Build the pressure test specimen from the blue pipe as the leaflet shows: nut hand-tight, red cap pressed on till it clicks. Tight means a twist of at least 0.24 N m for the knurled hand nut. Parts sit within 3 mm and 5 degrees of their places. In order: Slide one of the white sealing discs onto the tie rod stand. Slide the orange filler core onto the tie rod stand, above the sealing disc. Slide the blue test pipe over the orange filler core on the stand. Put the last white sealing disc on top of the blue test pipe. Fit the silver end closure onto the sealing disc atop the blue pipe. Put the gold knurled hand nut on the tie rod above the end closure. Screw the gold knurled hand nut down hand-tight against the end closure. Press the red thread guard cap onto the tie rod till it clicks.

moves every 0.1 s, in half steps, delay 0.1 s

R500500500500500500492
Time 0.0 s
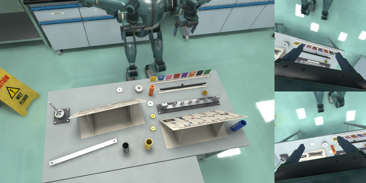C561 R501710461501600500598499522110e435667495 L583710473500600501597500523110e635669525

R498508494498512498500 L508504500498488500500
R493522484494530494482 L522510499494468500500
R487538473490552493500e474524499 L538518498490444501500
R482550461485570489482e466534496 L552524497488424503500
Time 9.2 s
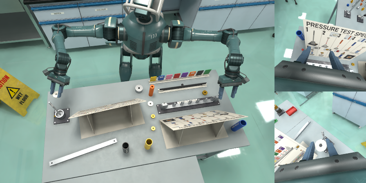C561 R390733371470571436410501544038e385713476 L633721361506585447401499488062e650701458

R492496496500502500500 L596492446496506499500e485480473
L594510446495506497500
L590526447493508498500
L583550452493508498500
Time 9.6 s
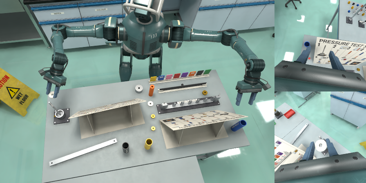C561 R387731370468571437411500546038e385712475 L653719350503583445400499493062e646697452

R500500500 L571570460493508498500
L551588471493508498500
L533600479496506499500
L517604488496506499500
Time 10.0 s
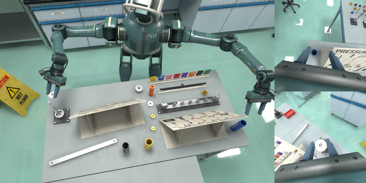C561 R387732370468571437411500546038e385712475 L668732342500581441400499499062e644701444

L504596494496506499500
L500578500496504499500
L500552500
L500526500
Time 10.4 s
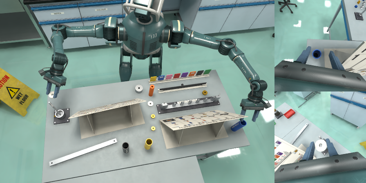C561 R387732370468571437411500546038e385712475 L670752340498579439400500503062e646708445

L500508500500502500500
hold
L498500501500500500500
L498500501
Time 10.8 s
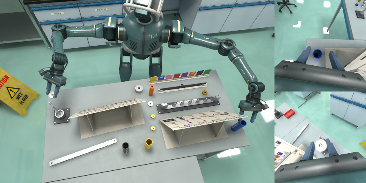C561 R387732370468571437411500546038e385712475 L670755340497579438400500504062e646710445

hold
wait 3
L503500501
hold
hold
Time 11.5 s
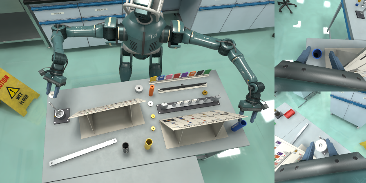C561 R387732370468571437411500546038e385712475 L670755340498579438400500504062e646710445

hold
R489502480
R481506460
R478508452
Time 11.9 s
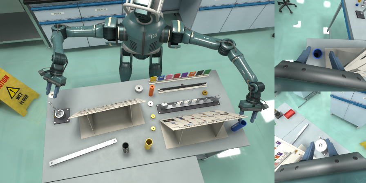C561 R386732369468571437411500546038e385712474 L670755340498579438400500504062e646710445

R483508461
R489508478
R496512493
R500514500
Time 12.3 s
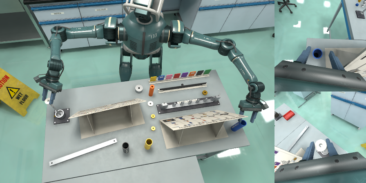C561 R382733361468571437411500546038e387710468 L670755340498579438400500504062e646710445

R500516500
R500514500
R500514500
hold
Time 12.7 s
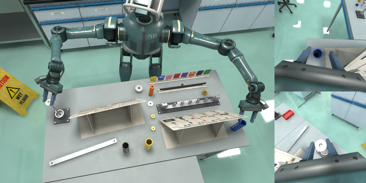C561 R382737361468571437411500546038e386711468 L670755340498579438400500504062e646710445

R500504500
hold
hold
R500524500
R500550500e499504509
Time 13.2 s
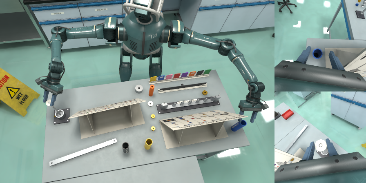C561 R382738361468571437411500546038e386711468 L670755340498579438400500504062e646710445

R500578500e498508507
R500592500e499512503
R500604500
R499600498
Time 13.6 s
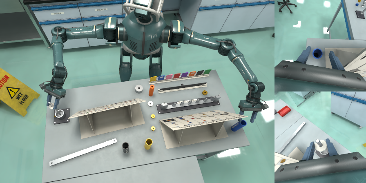C561 R382752361467571437411500546038e386713469 L670755340498579438400500504062e646710445

R499594498
R499580498
R500558500
R502538499
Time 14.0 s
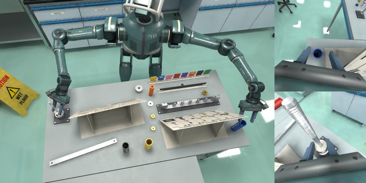C561 R382772361467571437411500546038e386716467 L670755340498579438400500504062e646710445

R500520500
R500506500
hold
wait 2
R500498500500500500519
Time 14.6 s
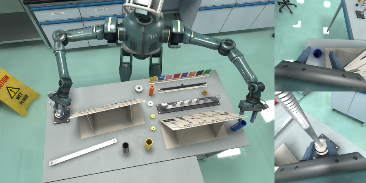C561 R382777361468571437411500546038e387717466 L670755340498579438400500504062e646710445

hold
R500500500
hold
R501498502
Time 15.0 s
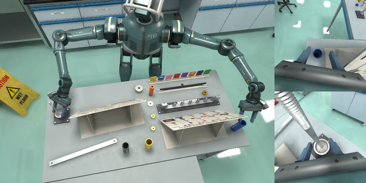C561 R382777361468571437411500546057e387717466 L670755340498579438400500504062e646710445

R509484514
R520468529500498500500
R543460541503494501500
R569462543507486502497
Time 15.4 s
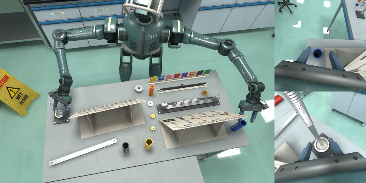C561 R384774364468571437411500545057e386717470 L670755340498579438400500504062e646710445

R592472537511480501500
R605484531513474500500
R610492527513472502500
R612492527513472502500e506486479
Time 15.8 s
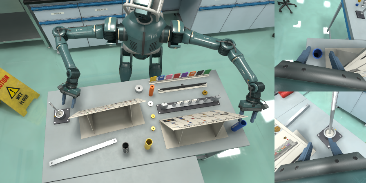C561 R402768371476574438406497533054e385717474 L670755340498579438400500504062e646710445

R612494527513472502500e505482471
R612492527513472502497
R607494526511472501500
R609492525511472501497
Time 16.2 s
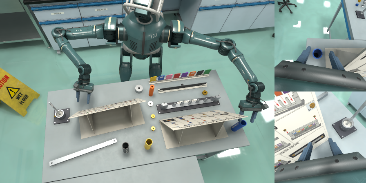C561 R425766377487580441401493513054e386714468 L670755340498579438400500504062e646710445

R610492527511470501500
R610490527509470501500e521476443
R610490527508470499500e528472438
R610490527508470499500e533472434
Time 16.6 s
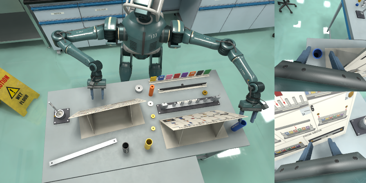C561 R448764383498584445401492491051e389710458 L670755340498579438400500504062e646709445

R610492527508470498500e536474436
R612490527506470498500
R612490527506470498500
R612490529504470499500
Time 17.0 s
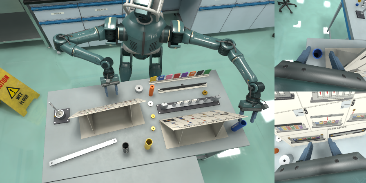C561 R472762388510586450405493470051e397704444 L670755340498579438400500504062e646710445

R610492527504470499500e560478432
R612490529503468497500e567476436
R610488527503470497500e571480441
R608490528503470497500e572488445
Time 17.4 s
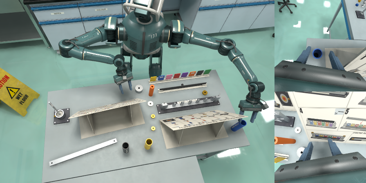C561 R495760394521587456414495449051e410700429 L670755340498579438400500504062e646709445

R610490527501470496500e576488450
R607490526501470496500e578490456
R605490525501470496500e580494461
R599490525501472496500e575496467
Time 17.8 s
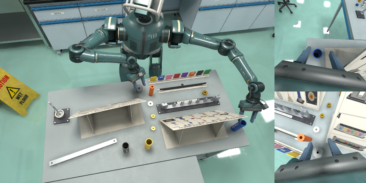C561 R518758400532587463427498432051e427697418 L670755340498579438400500504062e646710445

R576492519501478496500
R551494513499486498500
R526498508499492498500
hold
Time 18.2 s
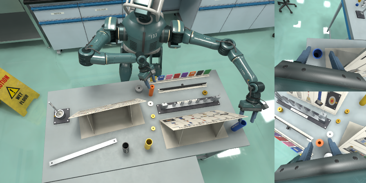C561 R535756404539587469439500421051e439696412 L670755340498579438400500504062e646710445

R500500500
hold
R499502498 L500502500
R501518496 L505508496
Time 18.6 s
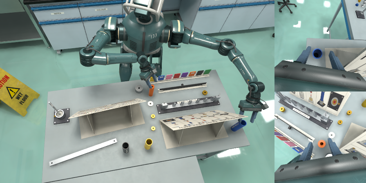C561 R536756404540586470440500420051e440697412 L670755340498579438400500504062e646710445

R503534495 L508516493
R503542495 L506514494
R501540497
R500536500 L499498498
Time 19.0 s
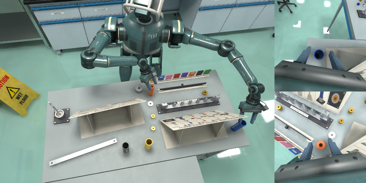C561 R537763403540587470440500420051e441700411 L671758339497579438400500504062e646710443

R500532500
R500518500
hold
R500500500
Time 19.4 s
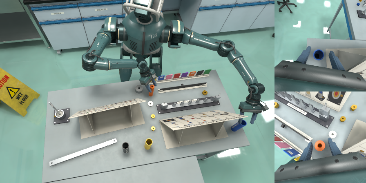C561 R537768403540586470440500420051e442704410 L671757339498579438400500504062e645710443

R500500500500500500460
R500500500502500499460
R500500500502500499460
R500500500500500500462
hold
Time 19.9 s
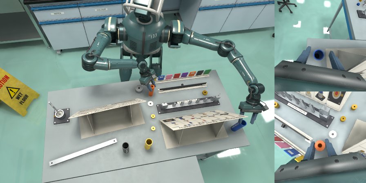C561 R537768403540587470440501420030e441704410 L671757339498579438400500504062e645710443

hold
hold
hold
R496478499501502502500e493478504 L500514500
R484456497501504502500e485466511 L500530500
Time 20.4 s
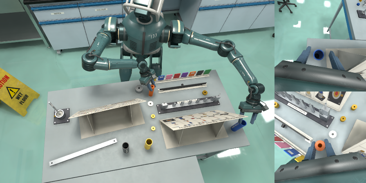C561 R536768403540587470440500420029e441704410 L671758339498579438400500504062e645710443

R455444490501512502500e457462523 L501538502
R425448482503520501500e431470533 L500534500
R402454477505526503500e418474544 L500530500
R395460475505528503500 L500528500500500500460
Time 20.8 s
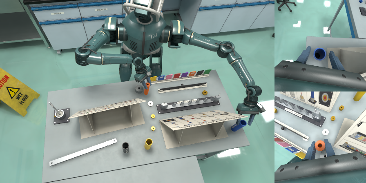C561 R525757401536587467432501427029e433698414 L671765339497579438400500504062e645712443

R395464475505530503500 L501518502500500500460
R393464476506530504500 L500506500500500500460
R394464478506528504500 L500500500500500500460
R393464476503528503500 L500500500500500500460
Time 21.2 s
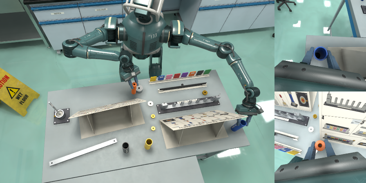C561 R503749396527590464418502443029e416695426 L671768339497579438400500504040e645714442

R395464475503530503500e439498564 L500500500500500500490
R393462474503530503500e444496567 L500500500500500500490
R393464476501530504500 L500500500500500500490
R393464476501530502500
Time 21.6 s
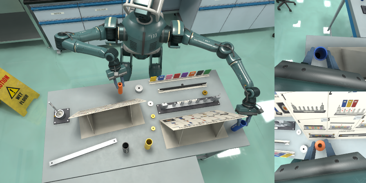C561 R480741391517591462408501461029e403695439 L671768339497579438400500504039e645714442

R393464476501530502500
R393462476501528502500
R395462475499528503500
R393462476499530503500
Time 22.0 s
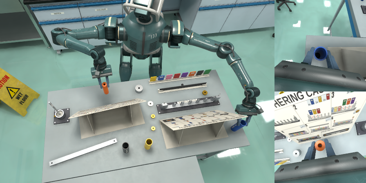C561 R458734386508591460402500481029e395698451 L671768339497579438400500504039e645714442

R395464475497530503500e485502537
R393462476496530501500
R396462477496528501500
R394462478496528501500
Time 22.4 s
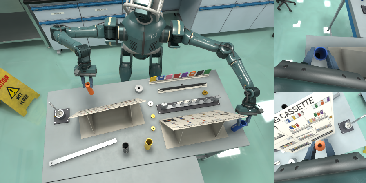C561 R435726381498590457400499503029e391700459 L671768339497579438400500504039e645714442

R393462476494530502500
R395462475494530502500
R395462475494528502500
R393462476494528502500
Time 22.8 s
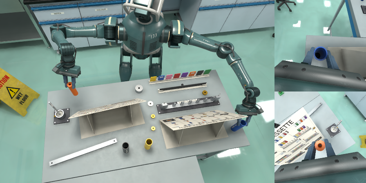C561 R413718376488589456403499524029e390701462 L671768339497579438400500504039e645714442

R398464479494528502500e504488499
R407466480494526502500e505484496
R427472484494520502500
R449480487496514501500
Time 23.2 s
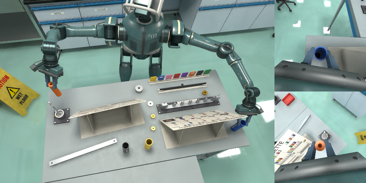C561 R392711372479587456409500542029e390699462 L671768339497579438400500504039e645714442

R475490494
R493496498
hold
hold
hold
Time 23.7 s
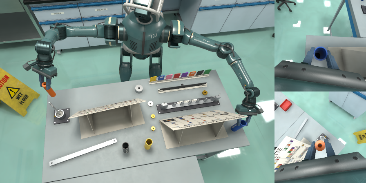C561 R387709371477587456411500546029e391698460 L671768339497579438400500504039e645714442

R489502478
R479504456
R477506449
R480506458
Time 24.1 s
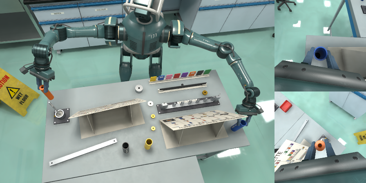C561 R384710365477587456411500545029e392697457 L671768339497579438400500504039e645714442

R488508477
R495512491
R500514500
R500516500
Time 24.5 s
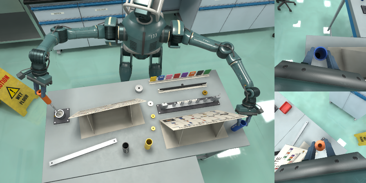C561 R382712361477587456411500546029e394696453 L671768339497579438400500504039e645714442

R500516500
R500514500
hold
hold
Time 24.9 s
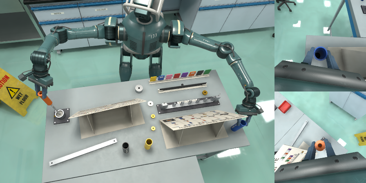C561 R382715360477587456411500545029e393698454 L671768339497579438400500504039e645714442

hold
hold
hold
R501498502
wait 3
R502522499
R502546499
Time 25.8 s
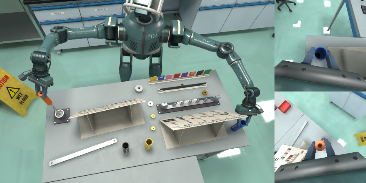C561 R382715361477587456411500545029e393698454 L671768339497579438400500504039e645714442

R500572500
R498584501
R500594500
R500594500499500498500
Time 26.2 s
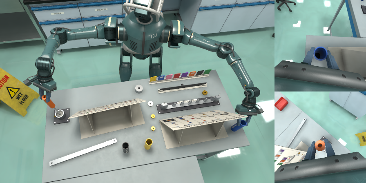C561 R382728361477587456411500546029e391703457 L671768339497579438400500504039e645714442

R500594500e492524513
R500590500e494518508
R502574499e496514508
R502558499
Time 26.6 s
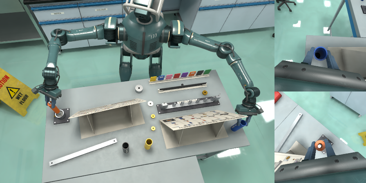C561 R382748361477587456411500546029e389709460 L671768339497579438400500504039e645714442

R502542499
R500528500
R500516500
hold
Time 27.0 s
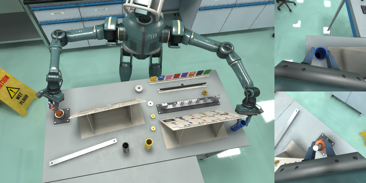C561 R382758361477587455411500546029e388711460 L671768339497579438400500504039e645714442

hold
hold
R500504500500500500519
hold
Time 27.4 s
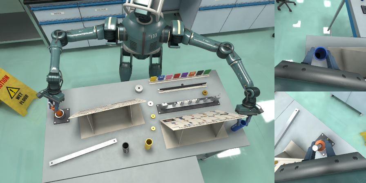C561 R382758361477586455411500546030e388711460 L671768339497579438400500504039e645714442

R500502500
hold
R501488504
R505466509
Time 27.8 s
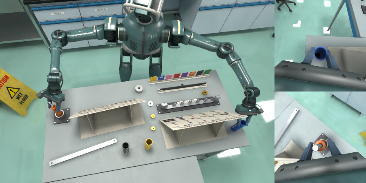C561 R382759361477587455411500546048e388711460 L671768339497579438400500504039e645714442

R518450524500498500500
R540444539502494499500
R562458554502490499507
R579480561504486499500
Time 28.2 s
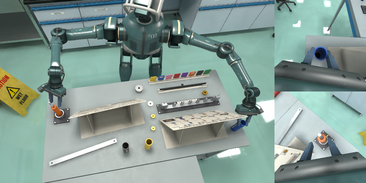C561 R388749367479587455410500543048e387710464 L671768339497579438400500504039e645714442

R588498564504482499511
R597502559504480499500
R601502551502480499500
R607502543502480499500
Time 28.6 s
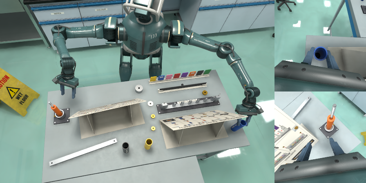C561 R407747379485588454405500531061e386712472 L671768339497579438400500504039e645714442

R606502535502482499500
R611502529504482499500e507480470
R611502525502482499500e510474461
R609500519502480499500e515470451
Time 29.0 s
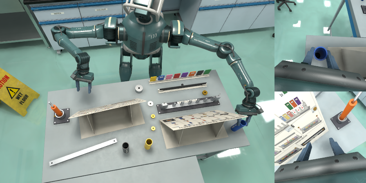C561 R430748386491588454402499519061e386711469 L671768339497579438400500504039e645714442

R611500518502480499500
R612500516499482498500
R610500515499482498500
R612502516500480500500
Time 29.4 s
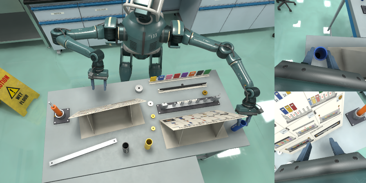C561 R453748390497588453400500505061e390705458 L671768339497579438400500504039e645714442

R611500516500480500500e549464423
R611500516501482497500e557462424
R610500515501482497500e564468424
R610500515499482498500e573472426
